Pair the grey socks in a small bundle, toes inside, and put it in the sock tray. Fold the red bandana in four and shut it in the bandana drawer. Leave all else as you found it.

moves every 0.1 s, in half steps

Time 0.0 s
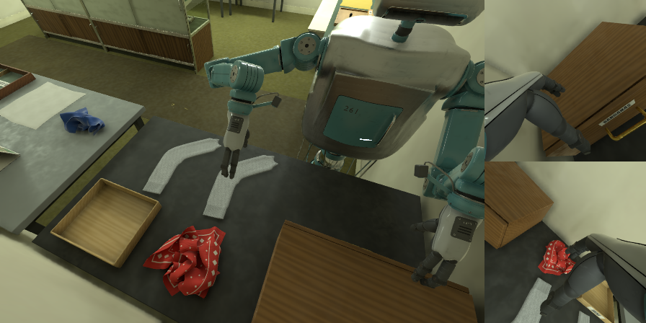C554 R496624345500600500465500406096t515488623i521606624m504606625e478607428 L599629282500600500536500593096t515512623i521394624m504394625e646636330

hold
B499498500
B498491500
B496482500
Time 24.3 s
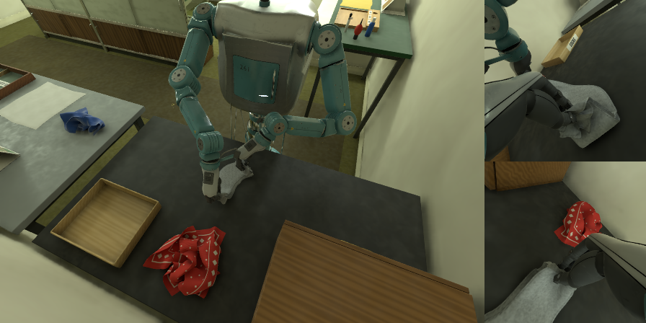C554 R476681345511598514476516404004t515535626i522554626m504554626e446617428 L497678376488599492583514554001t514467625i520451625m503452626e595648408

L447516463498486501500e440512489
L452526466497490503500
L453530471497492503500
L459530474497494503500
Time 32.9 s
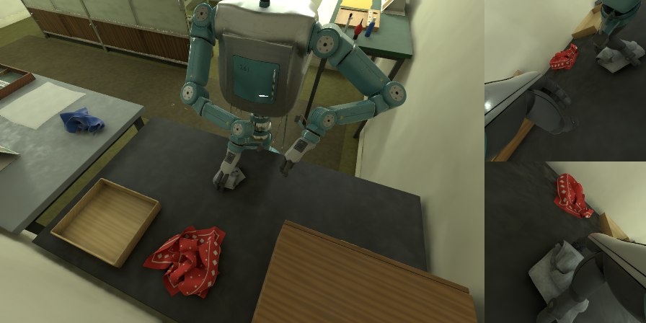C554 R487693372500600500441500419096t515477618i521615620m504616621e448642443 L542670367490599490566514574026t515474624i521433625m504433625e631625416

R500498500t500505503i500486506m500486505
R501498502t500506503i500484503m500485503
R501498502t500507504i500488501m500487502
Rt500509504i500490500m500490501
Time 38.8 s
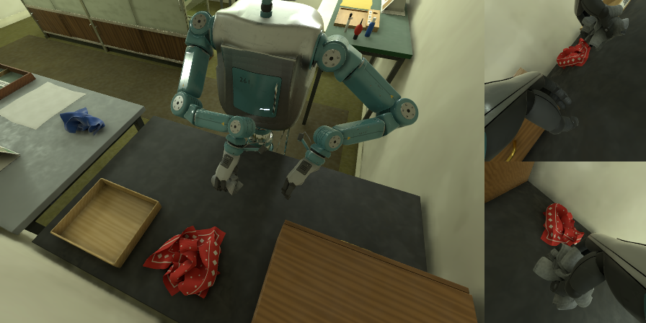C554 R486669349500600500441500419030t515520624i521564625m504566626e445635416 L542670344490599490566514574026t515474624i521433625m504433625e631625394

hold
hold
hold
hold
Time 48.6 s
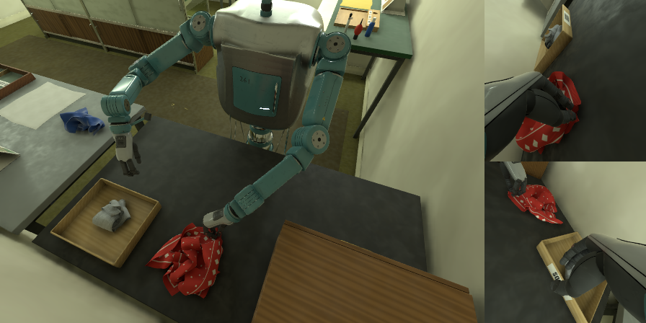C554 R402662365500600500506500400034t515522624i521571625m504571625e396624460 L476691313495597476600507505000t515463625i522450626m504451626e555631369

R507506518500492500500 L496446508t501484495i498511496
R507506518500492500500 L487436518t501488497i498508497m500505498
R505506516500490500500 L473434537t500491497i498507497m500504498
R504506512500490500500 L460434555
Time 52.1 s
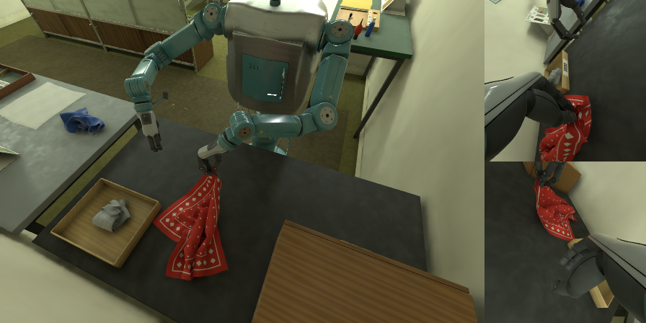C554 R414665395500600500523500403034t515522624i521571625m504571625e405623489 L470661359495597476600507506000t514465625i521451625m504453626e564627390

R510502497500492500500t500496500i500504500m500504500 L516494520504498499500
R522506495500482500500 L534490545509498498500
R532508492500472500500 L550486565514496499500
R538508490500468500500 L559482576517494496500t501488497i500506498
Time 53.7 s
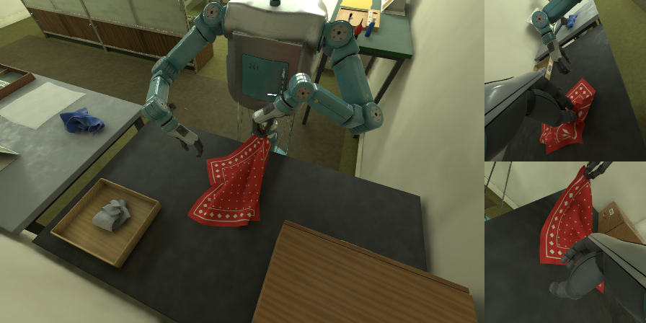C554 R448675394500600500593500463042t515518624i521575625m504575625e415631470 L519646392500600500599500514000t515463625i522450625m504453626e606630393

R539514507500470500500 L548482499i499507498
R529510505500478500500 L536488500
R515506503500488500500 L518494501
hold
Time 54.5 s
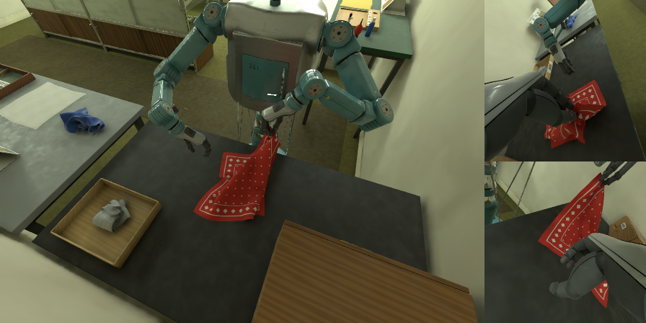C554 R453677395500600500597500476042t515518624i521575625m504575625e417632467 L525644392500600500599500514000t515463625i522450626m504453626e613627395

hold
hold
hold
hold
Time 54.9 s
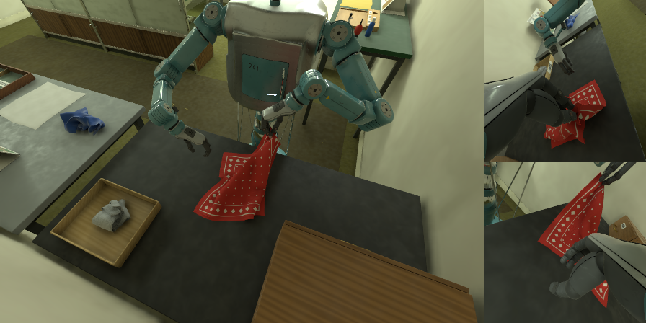C554 R453677395500600500597500476042t515518624i521575625m504575625e417632467 L525644392500600500599500514000t515463625i522450626m504453626e613627395

R525508506500496500500i500499500
R553516511500492500500
R578522517502490499500
R592526521500488497500
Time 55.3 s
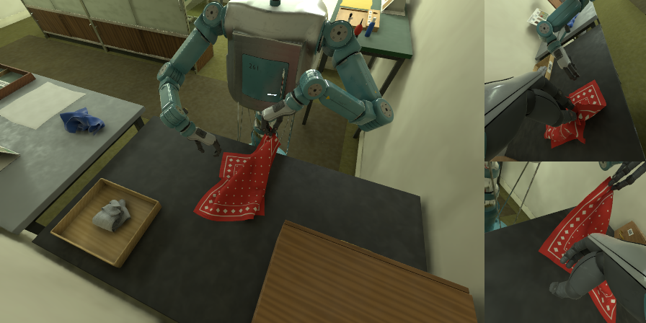C554 R466681397500600500598500482042t515518624i521575625m504575625e420635466 L525644392500600500599500514000t515463625i522450626m504453626e613627395

R597528522499488498500t500501500
R593530520499488498500
R571534515500490497500
R547538511
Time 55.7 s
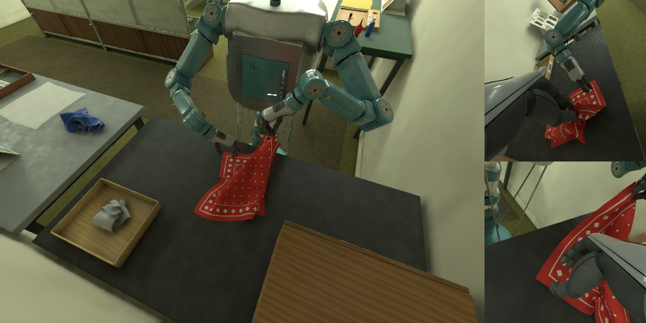C554 R483687401502600500599498489041t515519624i521575625m504575625e427640464 L525644392500600500599500514000t515463625i522450626m504453626e613627395

R522536505500498500500
R507530502
R500518500
Rt500503500i500498500m500498500
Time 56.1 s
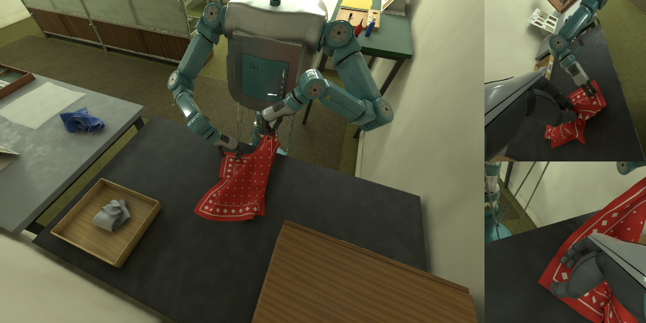C554 R485692401501600500599499490041t515519624i521574625m504575625e430643464 L525643392500600500599500514000t515463625i522450626m504453626e613627395

Rt500504500i500496500m500496500
Ri500496500m500496500
Ri500496500m500496500
Rt499504500i500496500m500496500
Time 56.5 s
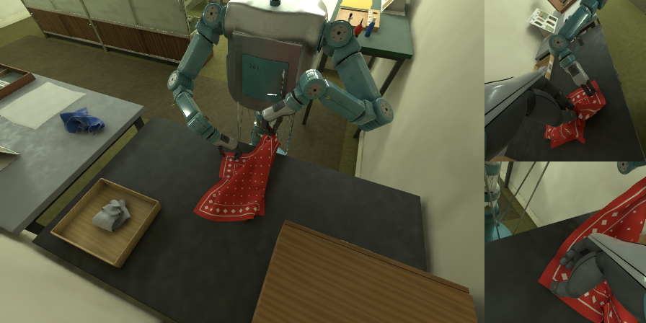C554 R485692401501600500599499490035t516520624i521570625m504570625e430643464 L525644392500600500599500514000t515463625i522450626m504453626e613627395

R498508501500500497500i500496500m500496500
Rt500499500i500496500m500496500
Ri500496500m500496500
Ri500496500m500496500
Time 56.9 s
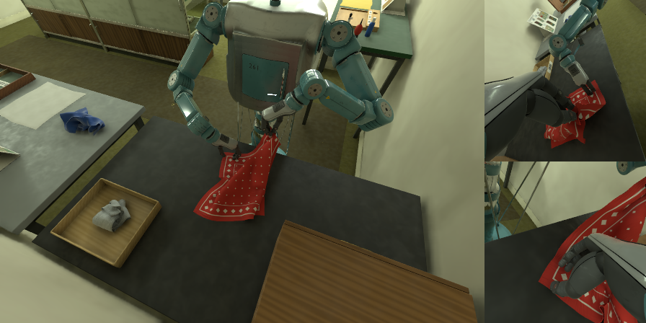C554 R485692401501600499599499490030t515520624i521565625m504565625e430643464 L525644392500600500599500514000t515463625i522450626m504453626e613627395

Ri500496500m500496500
Ri500496500m500496500
Ri500496500m500496500
R498510501i500495500m500496500
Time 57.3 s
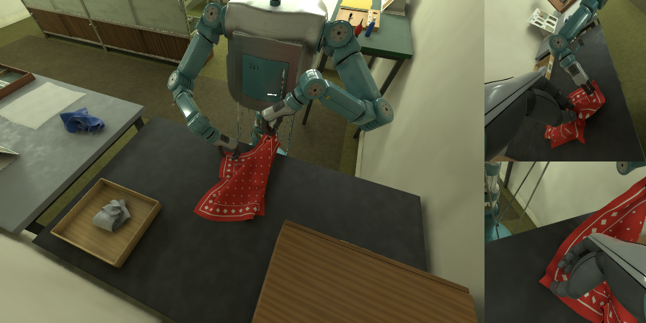C554 R485692401501600499599499490026t515520624i521560625m504560625e430643464 L525644392500600500599500514000t515463625i522450626m504453626e613627395

Ri500495500m500496500
Ri500495500m500495500
R497510503500500497500i500495500m500495500
Ri500494500m500495500
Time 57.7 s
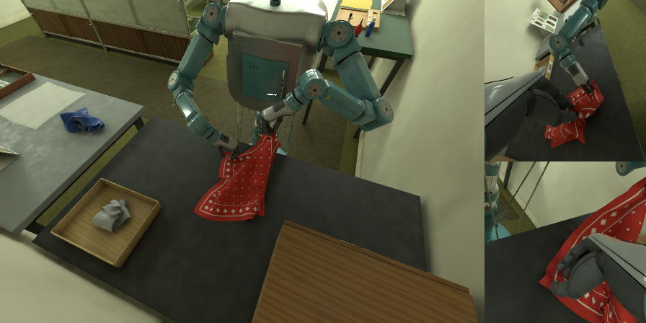C554 R485692401502600499599498490021t515519624i521555626m504555625e430643465 L525644392500600500599500514000t515463625i522450626m504453626e613627395

Ri500494499m500495500
Ri500493499m500495500
Ri500494498m500495500
R498506501t500503501i500499500m500500499
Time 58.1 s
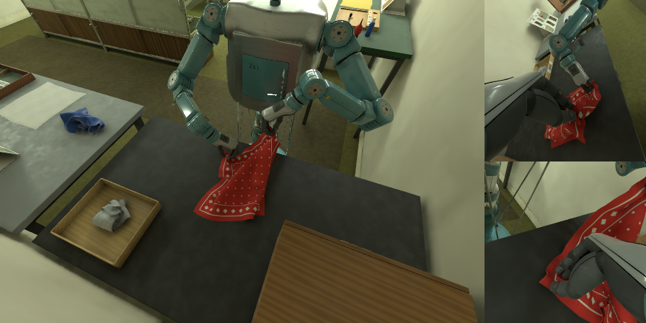C554 R485692401502600499599498490014t515520624i521548625m504549625e430643465 L525644392500600500599500514000t515463625i522450626m504453626e613627395

R498488501t500509500i499497499m500499499
R498468501t501514498i499495498m500497498e488484494
R497454500t501516497i499491497m500495499e484480493
R498456501t501512497i500492497m500495499 L500500500
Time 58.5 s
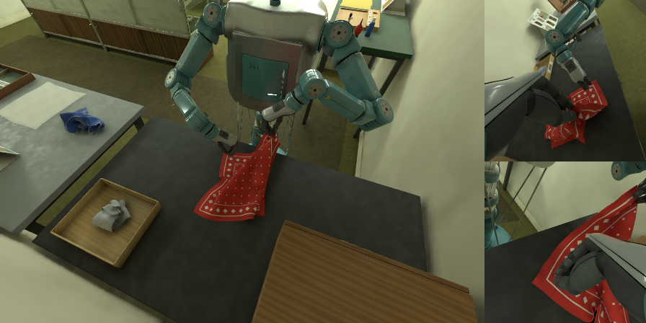C554 R485685402502600499599497490000t516533623i520544623m504546624e427640464 L525644392500600500599500514000t515463625i522450626m504453626e613627395

R500472500t499499502i501504502m500501502
Rt499501502i500506502m500505502
Rt499503501i500506502
Rt500506500
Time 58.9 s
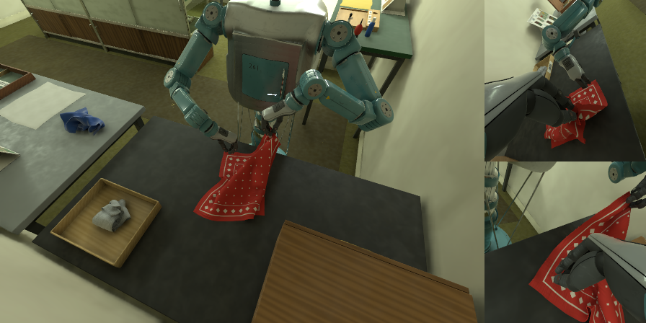C554 R485682401503600499599497490000t515534624i521549625m504549625e427639463 L525644392500600500599500514000t515463625i522450626m504453626e613627395

R500500500t500506500
Rt500505500m500501500
Rt500505500
Rt500502500i500499500
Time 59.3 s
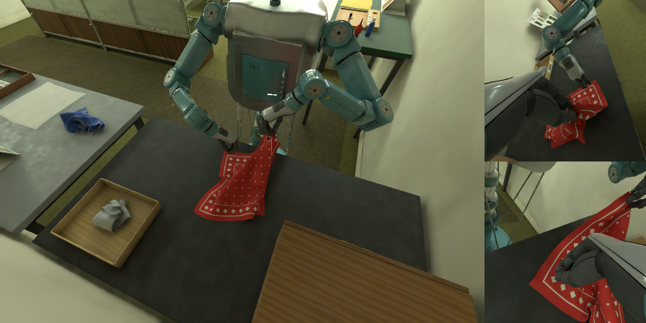C554 R485682401503600499599497490000t515540625i522551626m504550625e427639463 L525643392500600500599500514000t515463625i522450626m504453626e613627395

Rt501506498i499495498m500498499
Rt501504498i499497498m500500499 L500502500
R501502502t500495500i500507501m500509501 L497504500
R501504502t500482501i500519501m500519501 L497508500
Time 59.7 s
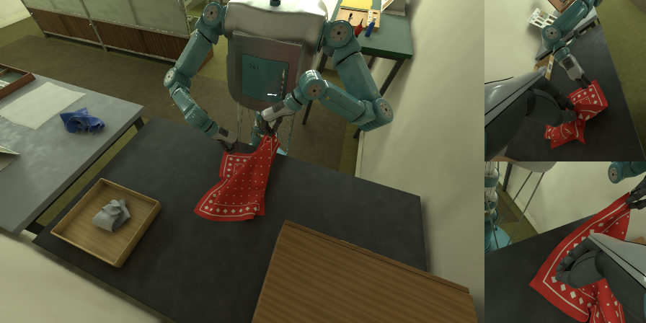C554 R485683402503600499599497490001t515538624i521554626m504555625e427639463 L524644392500600500599500514000t515463625i522450626m504453626e613627395

R501504502t500479501i501525501m500522501 L496508501
R501504502t500483500i500517499m500515499 L496508501
R501504502i500509499m500509499 L494508499
R500504500 L496508498
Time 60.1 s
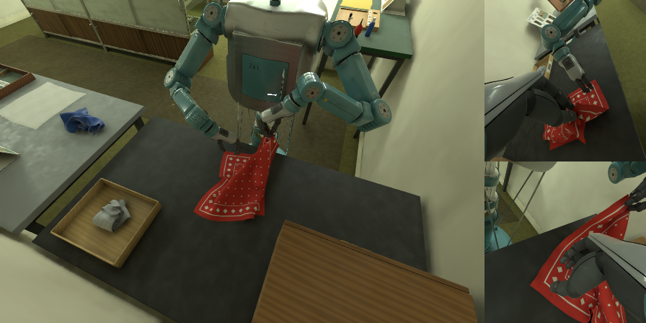C554 R485683402503600500599497490041t515519625i521575625m504574625e427640464 L523646392500600500599500514000t515463625i522450626m504453626e613628395

R500504500500498500500t500499500 L497508500
R503504500 L497508500
R503504500 L496508501
R501504502 L494508499
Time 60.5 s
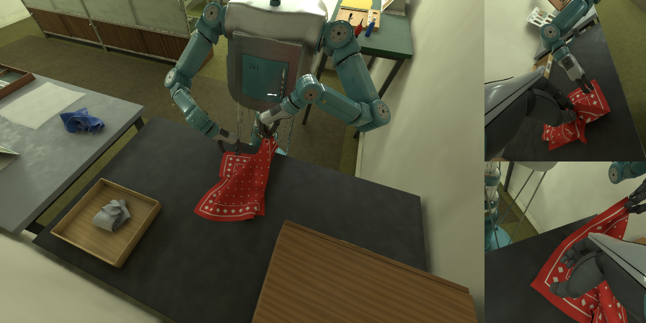C554 R485684402503600500600497491042t515518625i521575625m504575625e427640464 L523648392500600500599500514000t515463625i522450626m504453626e612629396

R501504502501500502500 L494506499
R501504502 L496506501
R500504500 L497506500
R500506500 L497506500
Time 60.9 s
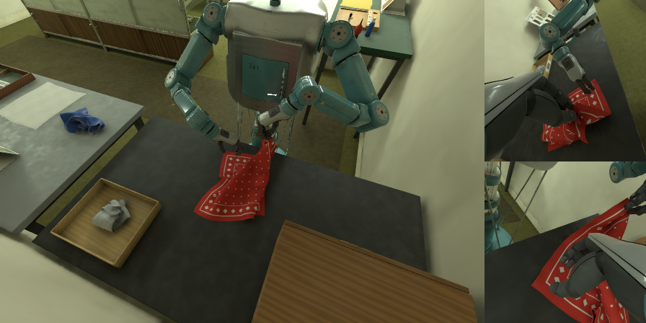C554 R485685402502600500600498491042t515518625i521575625m504575625e428640464 L522649392500600500599500514000t515463625i522450626m504453626e612630396

R501506502 L497506500
R501510502500498500500 L497506500
R500518500 L497506500
R500526500 L497506500
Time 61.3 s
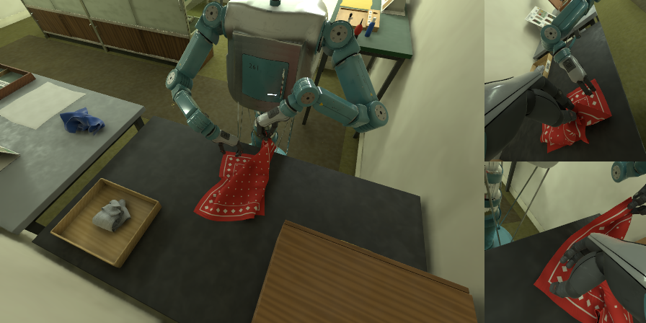C554 R486688402502600500600498491042t515518625i521575625m504575625e428641464 L521650392500600500599500514000t515463625i522450626m504453626e611631396

R500530500
R501526502
R501514502
Rt500506500i500495500m500496500
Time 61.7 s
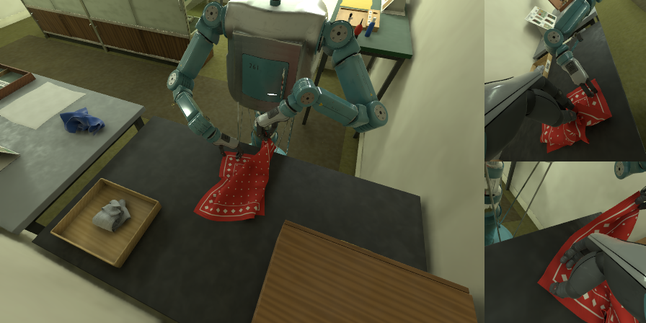C554 R486692402502600500600498491043t515518625i521575625m504575625e429642464 L521650392500600500599500514000t515463625i522450626m504453626e611631396

hold
Ri500495500m500496500
Rt500506500i500494500m500496500
Ri500494500m500496501
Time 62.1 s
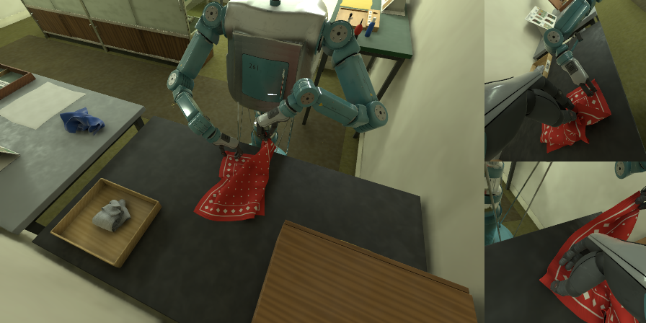C554 R486692402501600500600499491032t515522625i521568626m504570625e429642464 L521651392500600500599500514000t515463625i522450626m504453626e611631396

Rt501506500i500494500m500496501
Rt501506500i500494500m500495500
Rt501507500i500494500m500494500
R498510501500500497500t500507500i500494500m500494500
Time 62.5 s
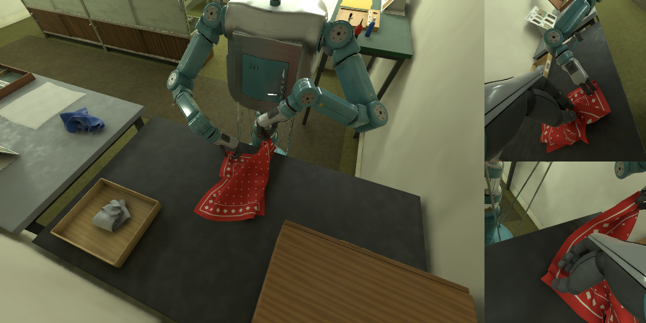C554 R486691402502600500600498491022t515526625i522562626m504563626e429642464 L521651392500600500599500514000t515463625i522450626m504453626e611631396

R498510501t500507500i500493500m500494500
Rt500502499i500493499m500494499
R501510502i500493499m500494499
Ri500493500m500495500
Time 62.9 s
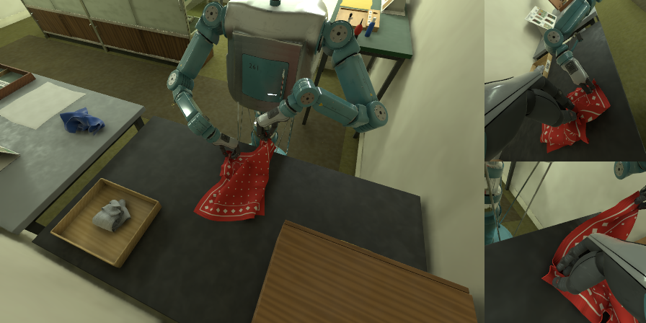C554 R486692402502600500600498491012t515528624i522554626m504556625e429642464 L521651392500600500599500514000t515463625i522450626m504453626e611631396

Rm500495500
Ri499494499m500495500
Rm500495500
Rm500495500
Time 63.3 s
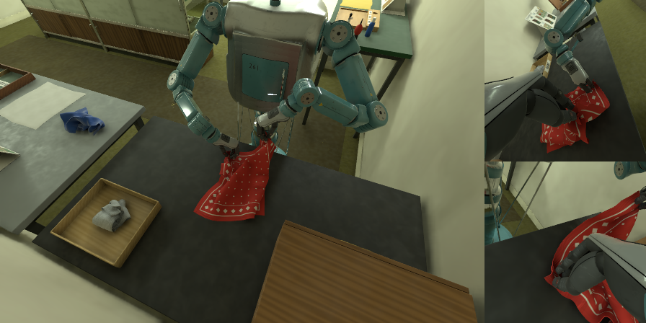C554 R486692402502600500600498491006t515528624i521548625m504550625e429642464 L521650392500600500599500514000t515463625i522450626m504453626e611631396

Rt500503500m500499500
Rt501509499i500495499m500499499
Rt501514497i499492497m500498498
R498500501t502515497i499492497m500497498
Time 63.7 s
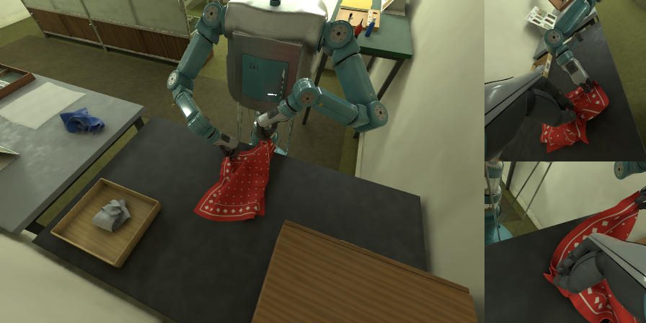C554 R486692402502600500600498491001t514532624i521547625m504548625e429642464 L521650392500600500599500514000t515463625i522450626m504453626e611631396

R500478503
R500460500t502513496i499491496m501496498
R500452500t502513496
R500462500
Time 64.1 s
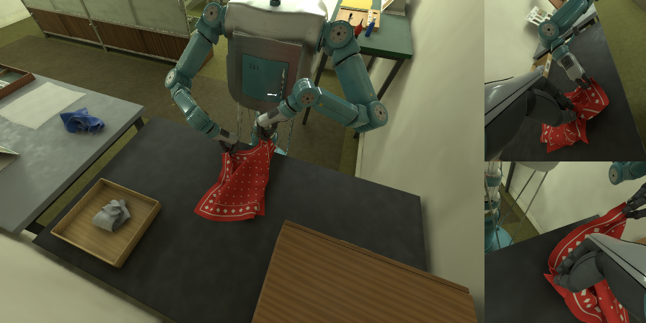C554 R486684402503600500600497491000t515533624i521548625m505548624e428640464 L521650392500600500599500514000t515463625i522450626m504453626e611631396

R500480500
R500494500
hold
hold
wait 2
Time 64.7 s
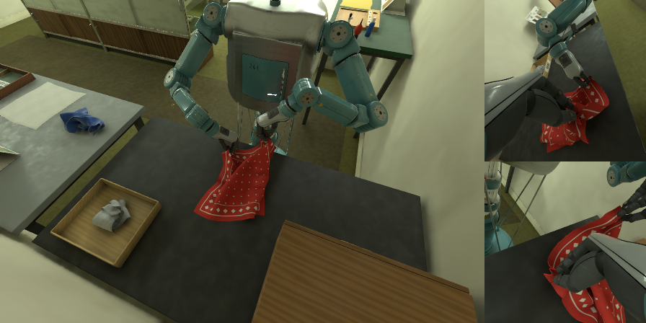C554 R486682402503600500600497491000t515533624i521548625m505548625e427639463 L521650392500600500599500514000t515463625i522450626m504453626e611631396

R495476507499502498500 L504484502
R489448512500506500500 L507468502500502500500
R483424517500508500500 L511452504
R479410522500508500500 L514442504500504500500
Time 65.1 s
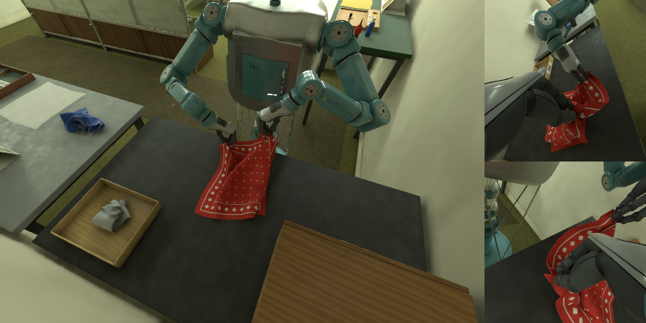C554 R483670405503600499599497487000t515533624i521548625m505548625e423637465 L523643393500600500599500513000t515463625i522450626m504453626e611628394

R478402523501510502500 L514438504
R479402525501510502500 L512438506500504500500
R480402524501510502500 L515438506
R479402522501510502500 L515438506502504499500
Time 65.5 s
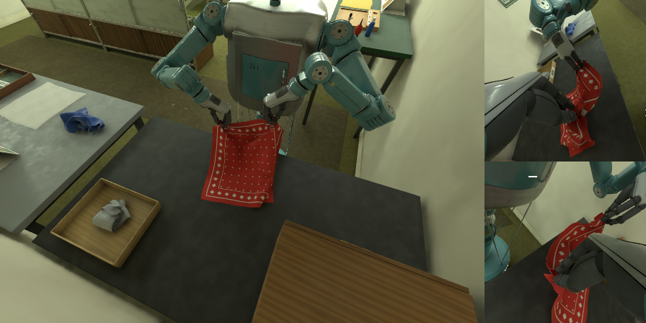C554 R478649410501600499598498479000t515533624i521548625m505548625e416629466 L526629394500600500599500510000t515463625i522450626m504453626e610621390

R478402523502510499500 L514438504502504499500
R478402523502508499500 L514438504500504500500
R478402523501508502500 L514438504500504500500
R480402524501510502500 L514438504
